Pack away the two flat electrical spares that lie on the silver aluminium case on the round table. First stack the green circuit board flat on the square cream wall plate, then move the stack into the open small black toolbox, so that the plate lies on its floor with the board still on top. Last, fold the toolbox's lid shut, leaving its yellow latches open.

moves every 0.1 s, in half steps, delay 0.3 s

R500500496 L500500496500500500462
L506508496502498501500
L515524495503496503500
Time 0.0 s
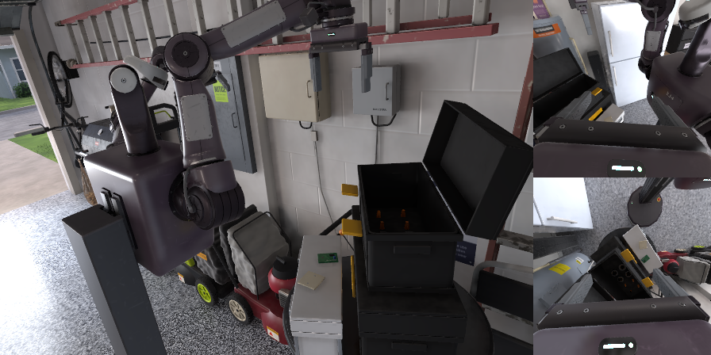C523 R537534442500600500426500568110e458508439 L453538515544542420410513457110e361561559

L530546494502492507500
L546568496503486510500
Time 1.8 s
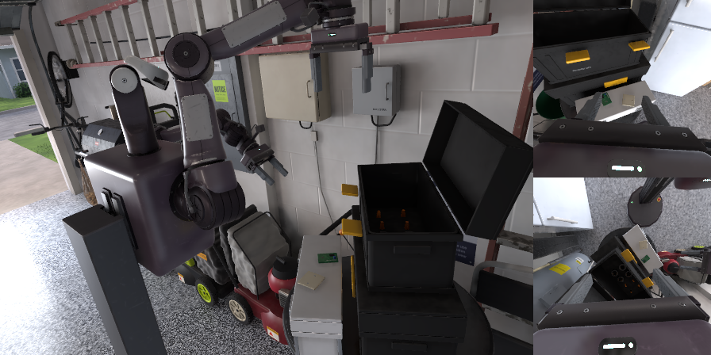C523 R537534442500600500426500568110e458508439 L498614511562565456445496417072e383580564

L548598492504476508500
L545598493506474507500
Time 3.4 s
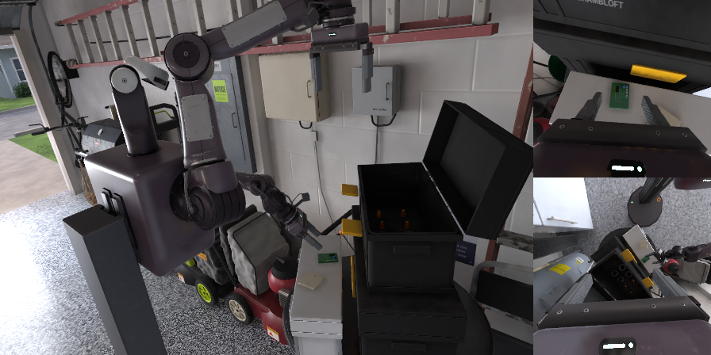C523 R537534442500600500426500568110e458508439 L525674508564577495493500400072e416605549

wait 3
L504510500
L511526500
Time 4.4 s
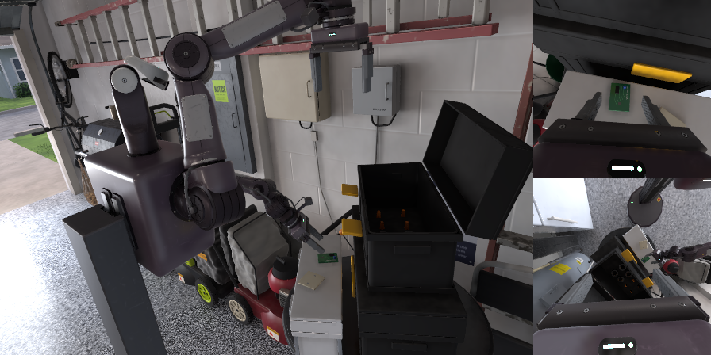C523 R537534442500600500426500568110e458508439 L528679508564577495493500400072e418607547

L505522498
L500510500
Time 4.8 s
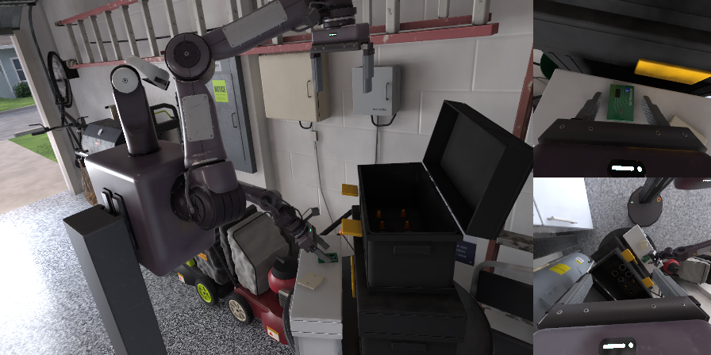C523 R538534442500600500426500568110e458508439 L532689508564577495493500400072e422611542

L497498501500500500473
hold
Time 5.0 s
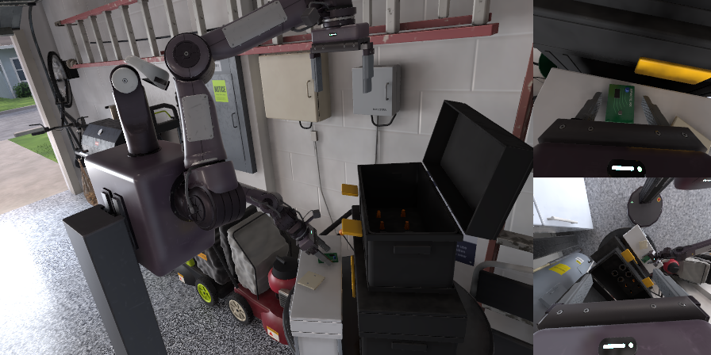C523 R537534442500600500426500568110e458508439 L533691508564577495493500400072e422612541

hold
hold
hold
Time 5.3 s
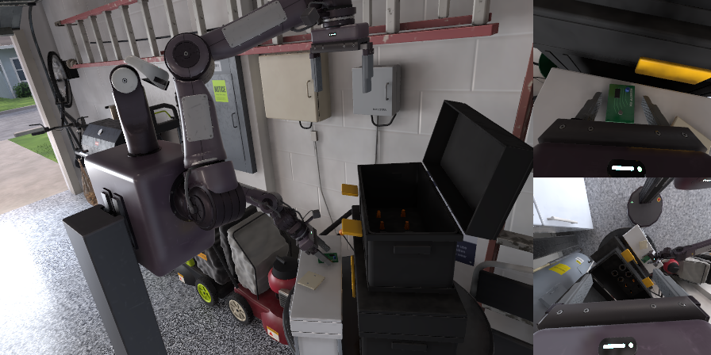C523 R537534442500600500426500568110e458508439 L533691508564577495493500400072e422612541

L496498499
L496496499
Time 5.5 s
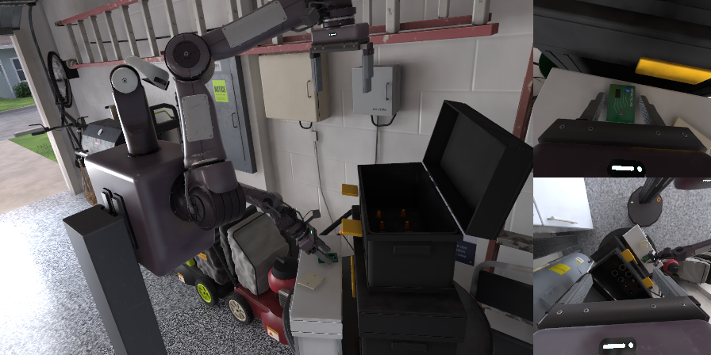C523 R537534442500600500426500568110e458508439 L533691508564577495493500400055e422612541

L496484499500500500494
L496468499500502500500
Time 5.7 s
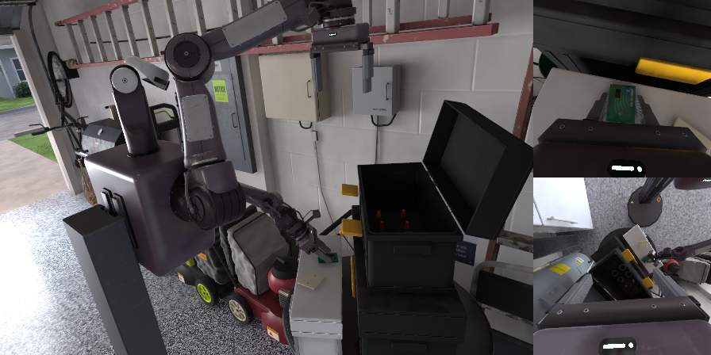C523 R537534442500600500426500568110e458508439 L533691508564577495493500400049e422612541

L491450495502510501500
L483444487501518503500
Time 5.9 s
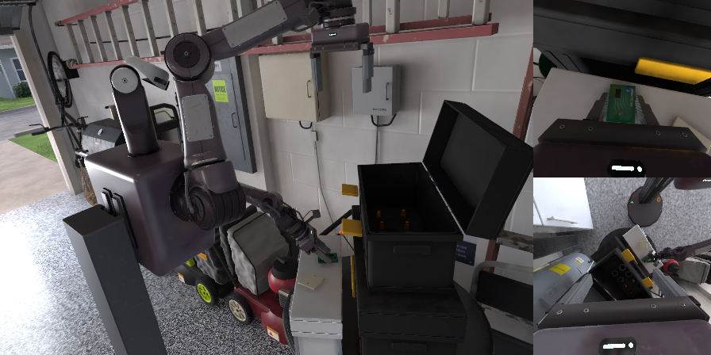C523 R537534442500600500426500568110e458508439 L533690508564577495493500400049e422612541

L479456482500524504500
L475476476500530504500
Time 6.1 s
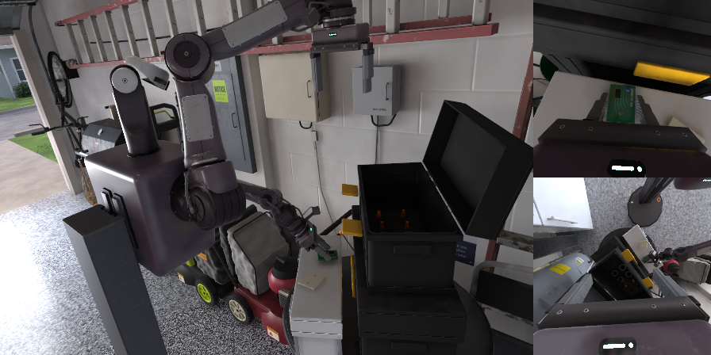C523 R538534442500600500426500568110e458508439 L533686508564577494491500400049e422610542

L473492475499532502500
L473498475500534500500
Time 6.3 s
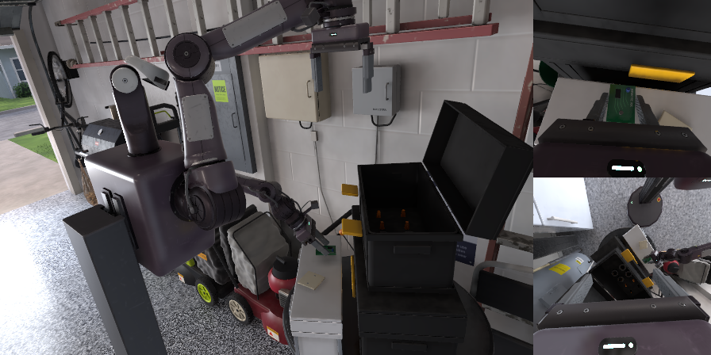C523 R537534442500600500426500568110e458508439 L531680506562578490483500401049e421607545

L473502475498534499500
L475504476498532499500
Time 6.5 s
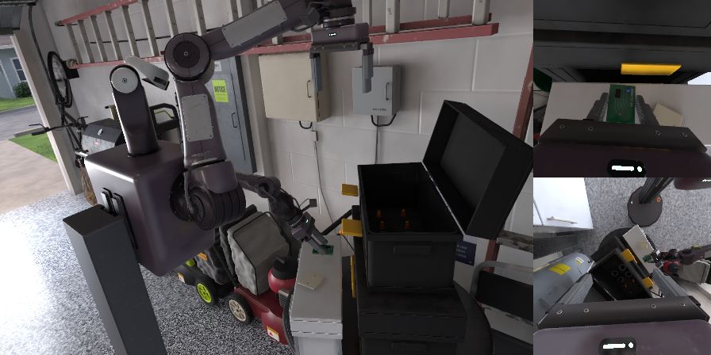C523 R537534442500600500426500568110e458508439 L528678504559579483472500404049e421605546

L476504478499530497500
L478502479499526497500
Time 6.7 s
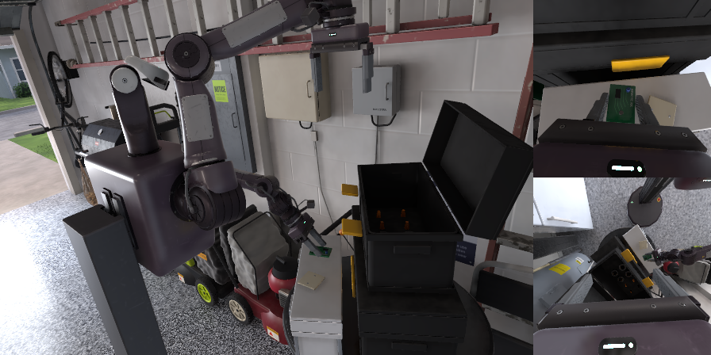C523 R537534442500600500426500568110e458508439 L526678501557578475460500408049e420603547

L484500486499518497500
L488500491499512497500
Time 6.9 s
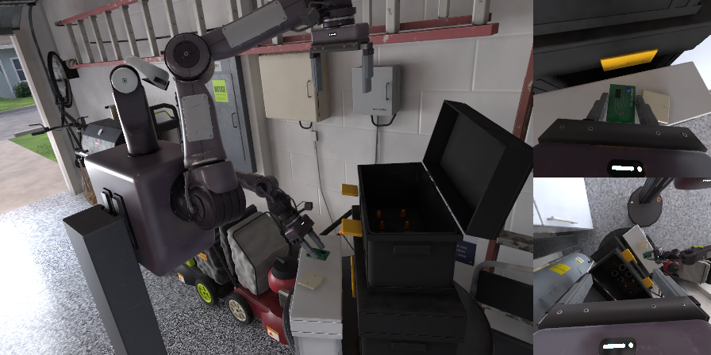C523 R537534442500600500426500568110e458508439 L523679498554578468449500414049e419603548

hold
hold
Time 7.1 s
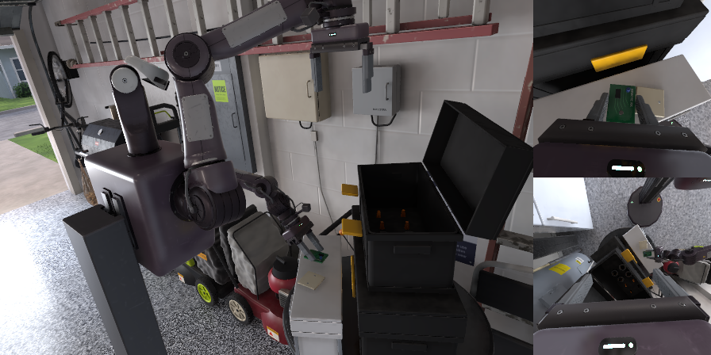C523 R537534442500600500426500568110e458508439 L521679496551577463441500419049e419602549

L498498499
hold
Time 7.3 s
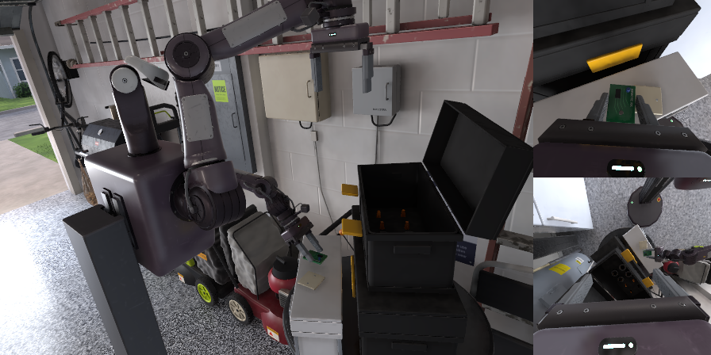C523 R537534442500600500426500568110e458508439 L520680496550577461438500421049e419602549

L497498497
L491504484
L486508469
L480514456
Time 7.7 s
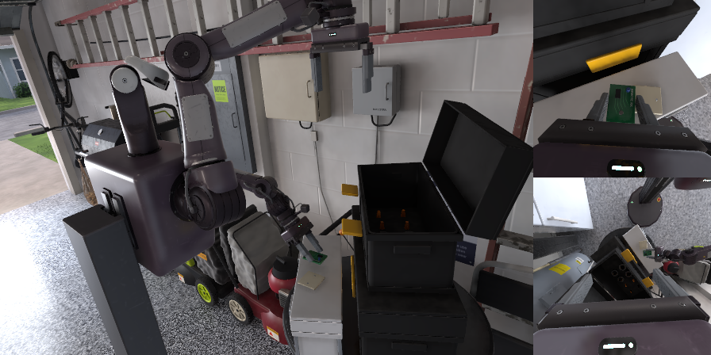C523 R537534442500600500426500568110e458508439 L520680495551577461438500421049e418602549

L475518446
L477522447
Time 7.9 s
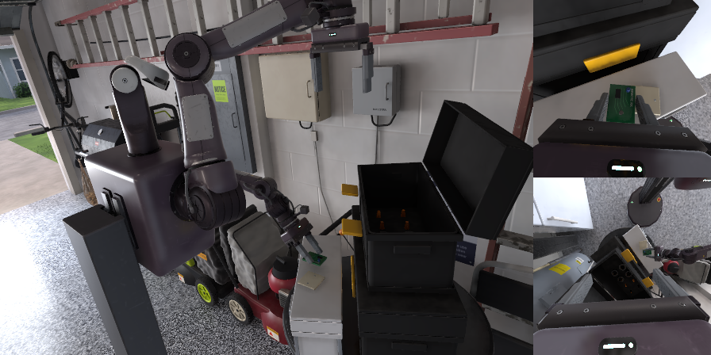C523 R537534442500600500426500568110e458508439 L519681493550577461439500421049e418603549

L482524455
L489526472
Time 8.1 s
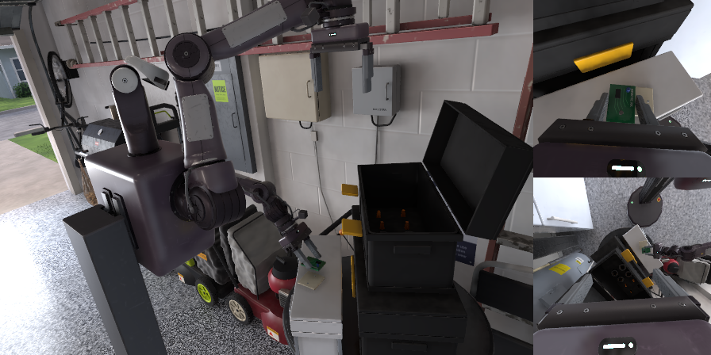C523 R537534442500600500426500568110e458508439 L517682488551577461439500421049e418604548

L496522488500502500519
L497512497
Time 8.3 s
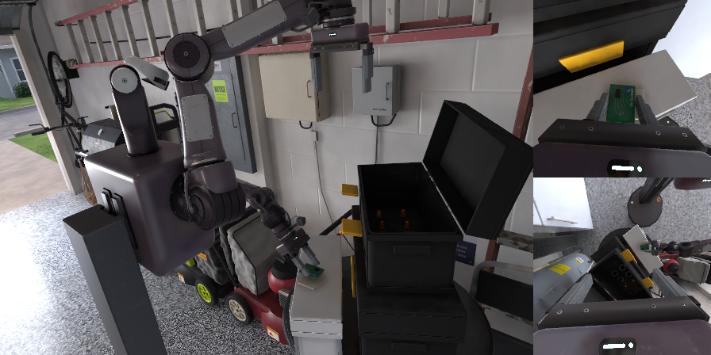C523 R537534442500600500426500568110e458508439 L515685482551577461439500421049e419606547

L496504499500500500500
hold
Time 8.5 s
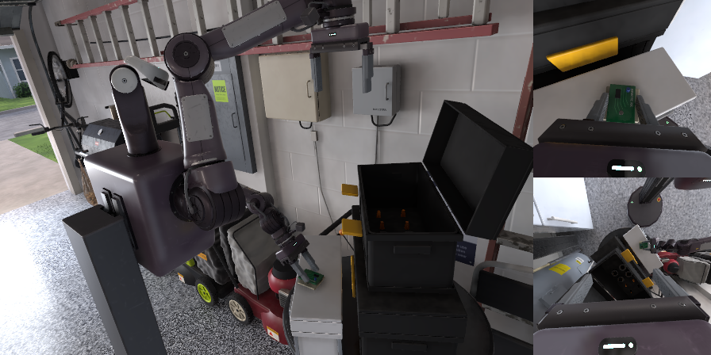C523 R537534442500600500426500568110e458508439 L515688480550577461438500421049e419609546

hold
hold
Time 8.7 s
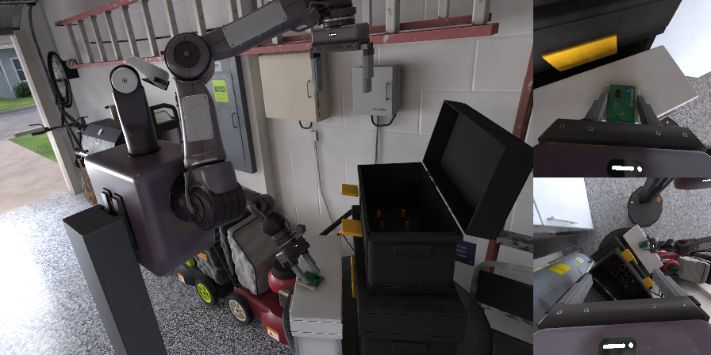C523 R538534442500600500426500568110e458508439 L515689480550577460438500422060e420609545

hold
hold
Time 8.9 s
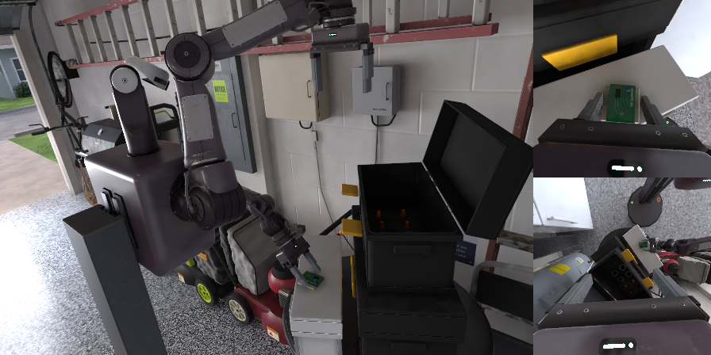C523 R537534442500600500426500568110e458508439 L515689480550577460438500421068e420609545

R500504483499502502482 L492482505
R504512461496502505500 L483464511
R508520431492504510500 L469448521500496500500
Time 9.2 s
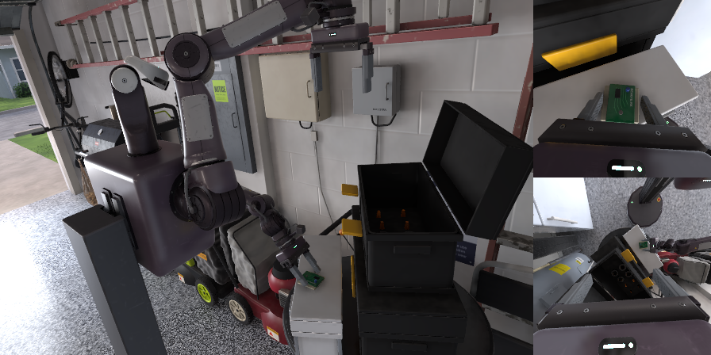C523 R537534442500600500426500568110e458508439 L515689480550577460438500421068e420609545

R512526404489506513500 L453440530500490500500
R512532381486506516500 L436442540502484501500
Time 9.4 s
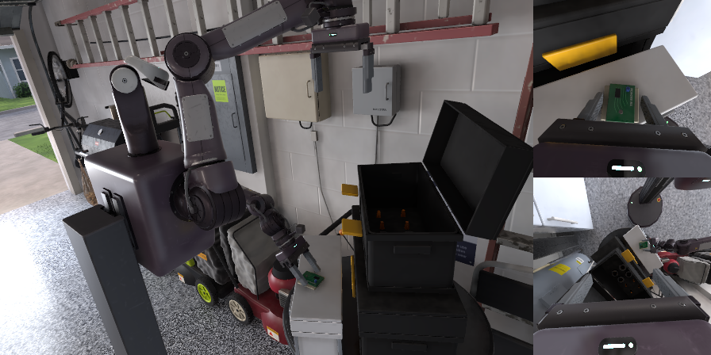C523 R538535441499600500427500568110e459508439 L514688480550577460438500421068e419609546

R508536367482508519500e550504510 L423452548501480503500e424468545
R496534360477510523500e559512524 L415458552499476502500
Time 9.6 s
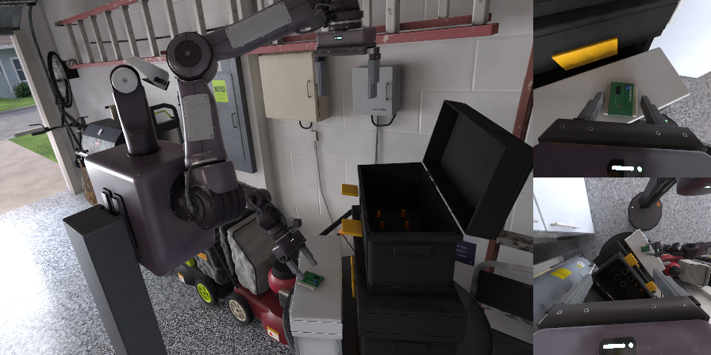C523 R539537434495600497428499569106e460508439 L511683482551577461439500421068e416606549

R480528358473510528500 L412462553500474500500
R455514373471510532500 L412464555500474500500
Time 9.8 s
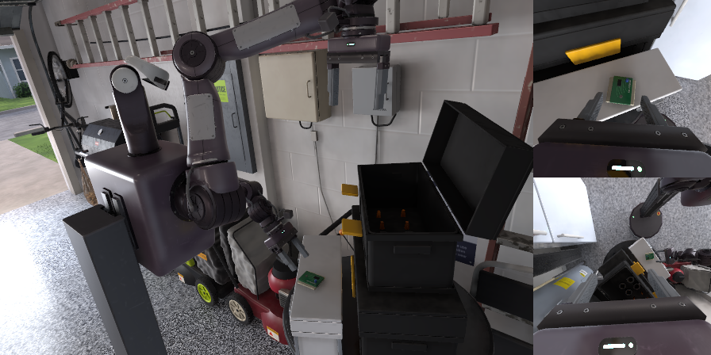C523 R541541421489599492429498571092e464508439 L505676487553577465444500417068e408603554

R434500390468512535500 L412464555500476500500
R413484417467514537500 L415466552500476500500
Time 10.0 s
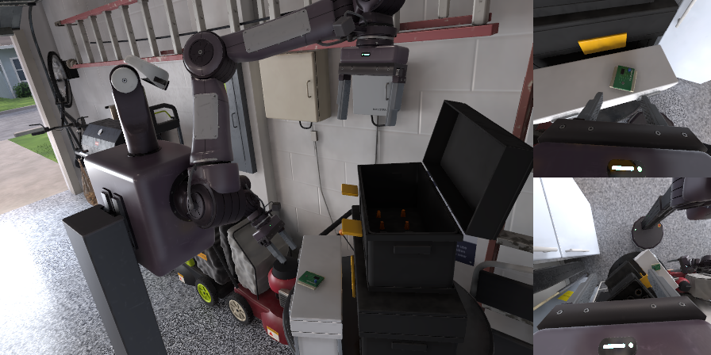C523 R541545405480597485432497574092e471509441 L495671493555578470452500412068e398599558

R398472446467516539500 L423470546498478499500
R388462474468518540500 L443478534499484497500
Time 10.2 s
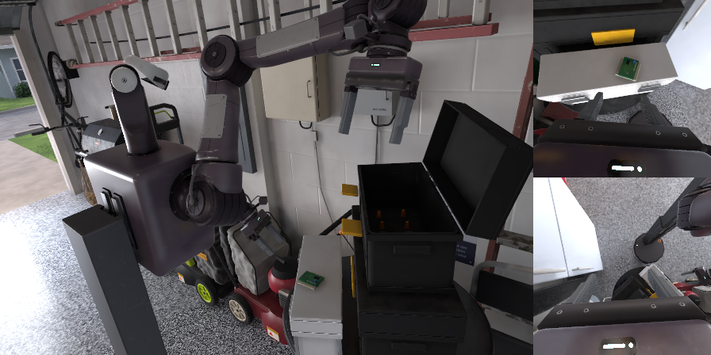C523 R537547391467592476436497577092e479513446 L486667499558578475461500408068e387597561

R383454500472520541500 L465486521501490498500
R382448527475522540500 L484492509
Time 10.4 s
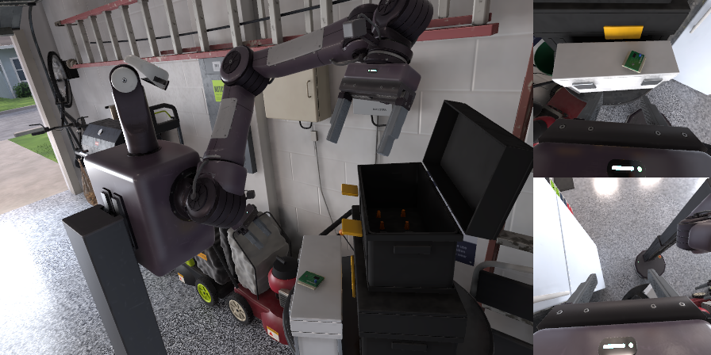C523 R528546381453583468441497580092e487521455 L477663504560578481470500405068e375594562

R386448550476524536500 L497496501500498500500
R395452570479526533500e594674475 L501500498
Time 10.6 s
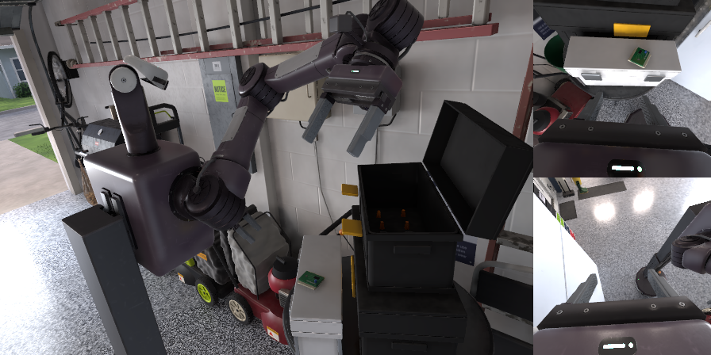C523 R516542378440571463447499584092e495533463 L470661509562577485476500403068e365592561

R401454585483528530500e600668424
R416464590487528525500
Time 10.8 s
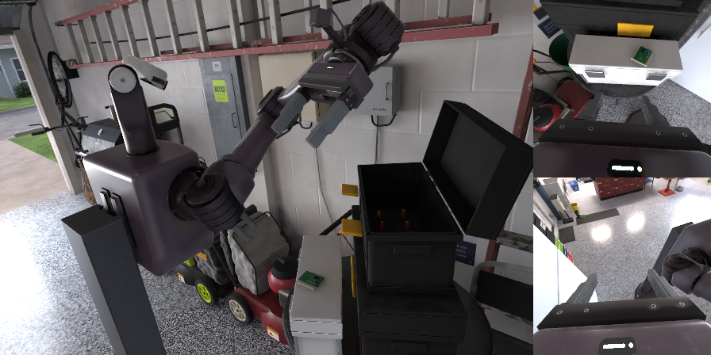C523 R503536380427558463454499589092e505550468 L468660510563577486478500403068e362591560

R435476591489526519500
R446484589490524516500
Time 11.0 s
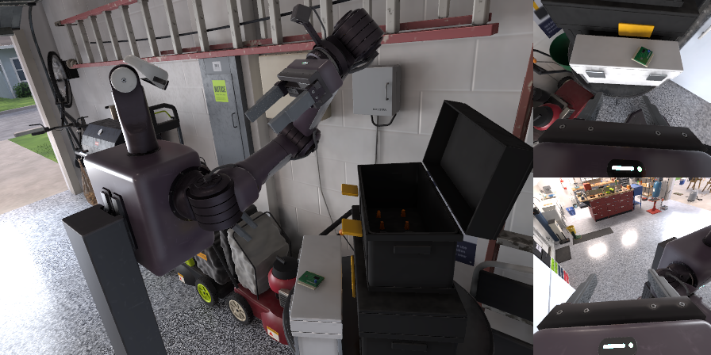C523 R492531388418546466462501593092e515568466 L468660510563577486478500402068e362591560

R455492594491524512500
R463500599492524510500
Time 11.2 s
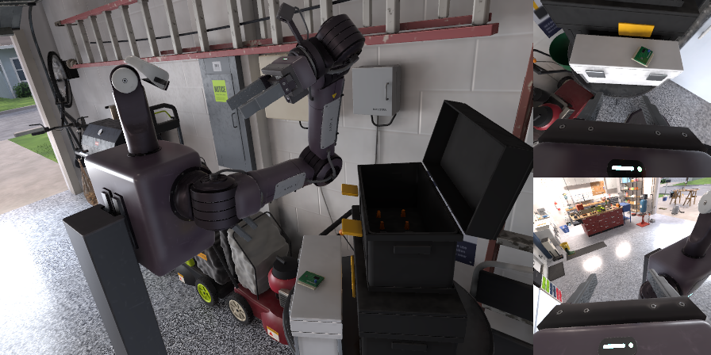C523 R482527398411536472472504596092e526584454 L468660510563577486478500402068e362591560

R468506603493524508500
R473518609492526505500
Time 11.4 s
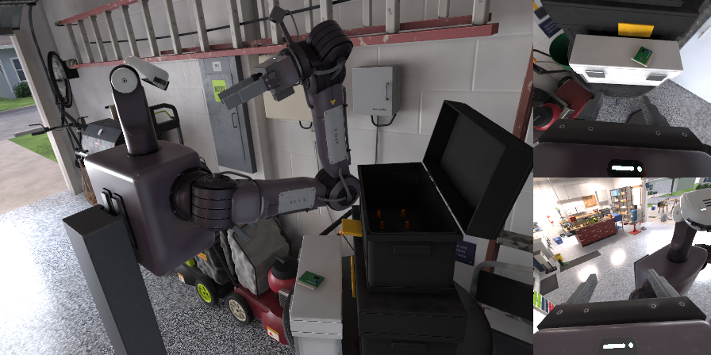C523 R476525408407530479480506598092e533593437 L468660510563577486478500402068e362591560

R479530614492528504500
R487542610490528503500
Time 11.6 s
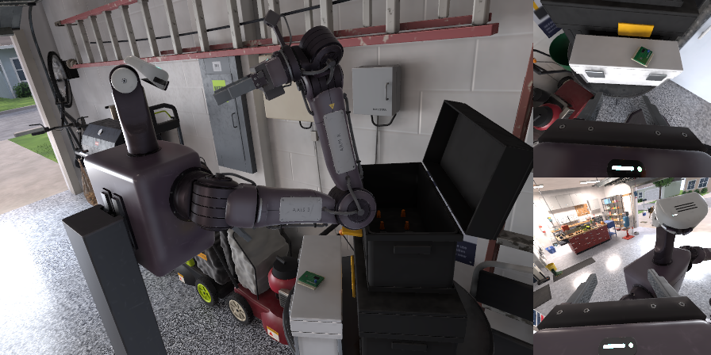C523 R472525419404526486488509599092e536594419 L468660510563577486478500402068e362591560

R497554606491528501500
R505564598491526497500
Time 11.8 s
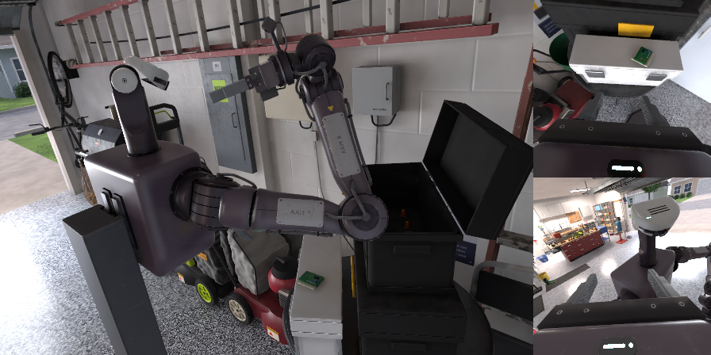C523 R470527431403523493496512599092e536589399 L468660510563577486478500402068e362591560

R509570586491524495500
R510576576491522490500
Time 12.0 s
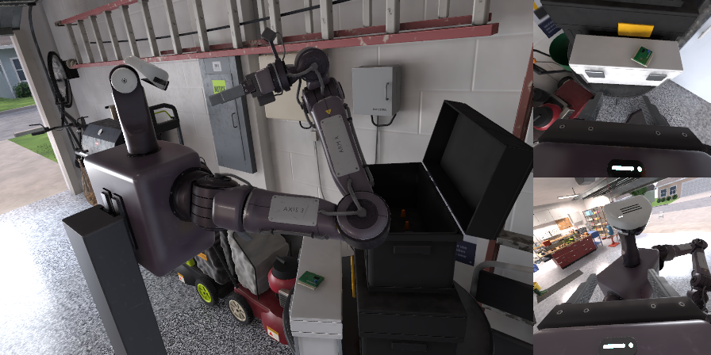C523 R468532443403522502505516599092e533581384 L468660510563577486478500402068e362591560

R513584569490522486500
R516594561490520481500
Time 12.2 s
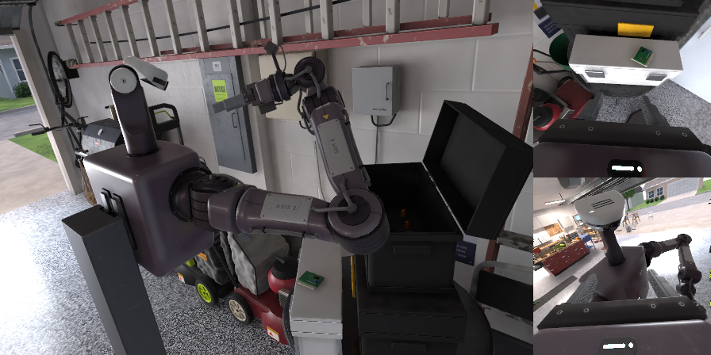C523 R469539454403523509514520597092e529577377 L468660510563577486478500402068e362591560

R520604556488518474500
R526616552488516468500
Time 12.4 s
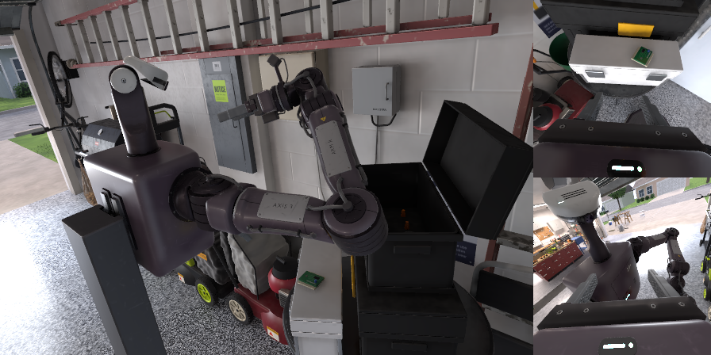C523 R470547463405526516522523595092e528575374 L468660510563577486478500402068e362591560

R533630550486514463500
R537640544484512458500
